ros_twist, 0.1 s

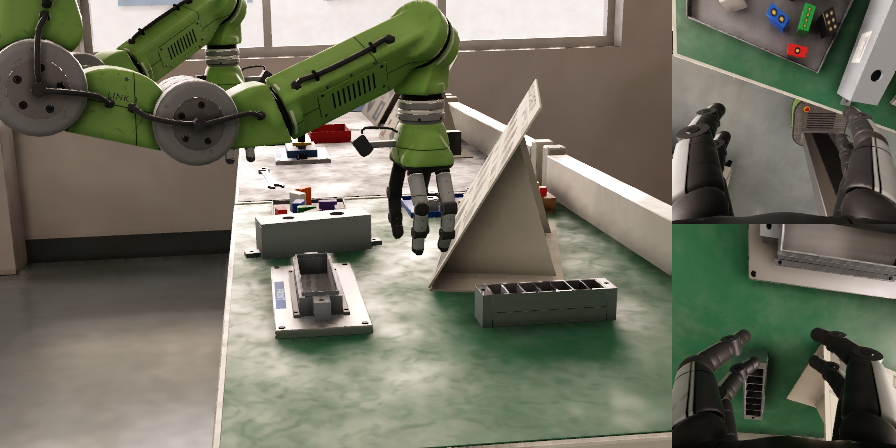R 509 -213 110, -1 1 -100, 17 99 0, 67, tips 18 -45 147, 18 38 147, -18 38 147, -18 -38 147. L 406 313 157, 0 0 -100, 0 -100 0, 126, tips 18 74 147, 18 -74 147, -18 -74 147, -18 74 147. Base. Camera -33 -1210 412, 38 89 -24, 92 -40 -3

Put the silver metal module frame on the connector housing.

right_twist: {linear: {x: 0.198, y: -0.174, z: -0.029}, angular: {x: 0.01, y: -0.02, z: -0.19}}
right_gripper: {position: 0.056}
right_thumb: {thumb_x: 0.000, thumb_y: 0.028, thumb_z: 0.000}
right_index: {index_x: 0.000, index_y: 0.000, index_z: 0.000}
right_middle: {middle_x: 0.000, middle_y: 0.000, middle_z: 0.000}
right_ring: {ring_x: 0.000, ring_y: 0.000, ring_z: 0.000}
left_twist: {linear: {x: 0.001, y: -0.004, z: 0.001}, angular: {x: 0.00, y: 0.00, z: 0.00}}
left_gripper: {position: 0.126}
left_thumb: {thumb_x: 0.000, thumb_y: 0.000, thumb_z: 0.000}
left_index: {index_x: 0.000, index_y: 0.000, index_z: 0.000}
left_middle: {middle_x: 0.000, middle_y: 0.000, middle_z: 0.000}
left_ring: {ring_x: 0.000, ring_y: 0.000, ring_z: 0.000}
cmd_vel: {linear: {x: 0.000, y: 0.000}, angular: {z: 0.00}}
